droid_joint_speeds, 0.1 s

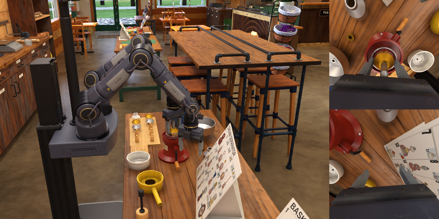R joints -6 48 -19 90 -9 42 -54, 522 -260 882, 1 0 -100, 80 -60 0, 89. L joints -26 59 7 85 -31 51 -6, 468 -54 900, 0 0 -100, -86 -51 0, 60. Torso joints 564. Base. Camera 272 -1530 1602, 9 93 -37, 99 -11 -2

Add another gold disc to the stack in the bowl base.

[0.00, 0.00, 0.00, 0.00, 0.00, 0.00, 0.00, 0.19, 0.00, 0.00, 0.00, 0.01, 0.00, -0.01, 0.00, 0.35, -0.001, 0.000, 0.000, 0.00]
